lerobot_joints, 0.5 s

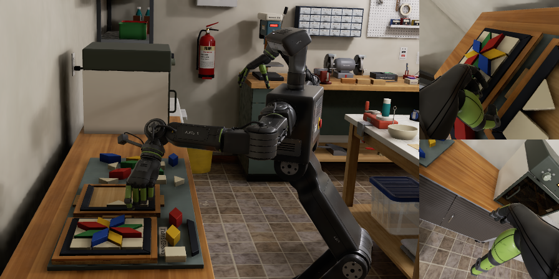R joints 137 91 -74 131 -65 104 -147, 249 -320 261, -1 0 -100, 97 26 -1, 96, tips 15 -12 123, 21 106 124, 4 106 125, -13 107 122, -28 104 102. L joints 80 97 -79 95 53 -90 89, 322 680 49, -1 2 -100, 3 -100 -2, 22, tips 17 -22 107, 17 -73 108, 6 -44 73, -10 -40 65, -22 -40 58. Torso joints 419. Base. Camera -285 1931 615, 30 -92 -25, -95 -32 4
{"right_j1.pos": 136.8, "right_j2.pos": 91.1, "right_j3.pos": -74.0, "right_j4.pos": 131.4, "right_j5.pos": -64.6, "right_j6.pos": 103.9, "right_j7.pos": -146.6, "right_grip.pos": 100, "right_thumb_x.pos": 15.0, "right_thumb_y.pos": -12.1, "right_thumb_z.pos": 123.1, "right_index_x.pos": 21.1, "right_index_y.pos": 105.7, "right_index_z.pos": 124.2, "right_middle_x.pos": 4.0, "right_middle_y.pos": 106.3, "right_middle_z.pos": 125.3, "right_ring_x.pos": -12.5, "right_ring_y.pos": 106.7, "right_ring_z.pos": 121.6, "right_little_x.pos": -28.1, "right_little_y.pos": 104.4, "right_little_z.pos": 102.2, "left_j1.pos": 79.8, "left_j2.pos": 97.4, "left_j3.pos": -79.5, "left_j4.pos": 94.5, "left_j5.pos": 53.2, "left_j6.pos": -89.7, "left_j7.pos": 88.6, "left_grip.pos": 23, "left_thumb_x.pos": 16.9, "left_thumb_y.pos": -21.6, "left_thumb_z.pos": 106.6, "left_index_x.pos": 17.1, "left_index_y.pos": -72.7, "left_index_z.pos": 108.2, "left_middle_x.pos": 6.3, "left_middle_y.pos": -43.7, "left_middle_z.pos": 73.4, "left_ring_x.pos": -10.3, "left_ring_y.pos": -40.5, "left_ring_z.pos": 64.5, "left_little_x.pos": -21.6, "left_little_y.pos": -39.8, "left_little_z.pos": 58.4, "t1.pos": 418.8, "forward.pos": 0.0, "left.pos": 0.0, "turn_left.pos": 0.0}

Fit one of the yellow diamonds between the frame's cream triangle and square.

{"right_j1.pos": 136.8, "right_j2.pos": 91.2, "right_j3.pos": -74.0, "right_j4.pos": 131.5, "right_j5.pos": -64.7, "right_j6.pos": 103.8, "right_j7.pos": -146.6, "right_grip.pos": 100, "right_thumb_x.pos": 14.9, "right_thumb_y.pos": -12.0, "right_thumb_z.pos": 123.1, "right_index_x.pos": 21.1, "right_index_y.pos": 105.6, "right_index_z.pos": 124.3, "right_middle_x.pos": 3.9, "right_middle_y.pos": 106.3, "right_middle_z.pos": 125.3, "right_ring_x.pos": -12.6, "right_ring_y.pos": 106.7, "right_ring_z.pos": 121.6, "right_little_x.pos": -28.2, "right_little_y.pos": 104.3, "right_little_z.pos": 102.2, "left_j1.pos": 83.4, "left_j2.pos": 118.6, "left_j3.pos": -85.5, "left_j4.pos": 94.8, "left_j5.pos": 69.0, "left_j6.pos": -58.7, "left_j7.pos": 41.5, "left_grip.pos": 23, "left_thumb_x.pos": 16.9, "left_thumb_y.pos": -21.7, "left_thumb_z.pos": 106.6, "left_index_x.pos": 17.1, "left_index_y.pos": -72.8, "left_index_z.pos": 108.2, "left_middle_x.pos": 6.3, "left_middle_y.pos": -43.8, "left_middle_z.pos": 73.5, "left_ring_x.pos": -10.3, "left_ring_y.pos": -40.4, "left_ring_z.pos": 65.2, "left_little_x.pos": -21.5, "left_little_y.pos": -38.7, "left_little_z.pos": 59.6, "t1.pos": 419.3, "forward.pos": 0.1, "left.pos": 0.0, "turn_left.pos": 0.0}
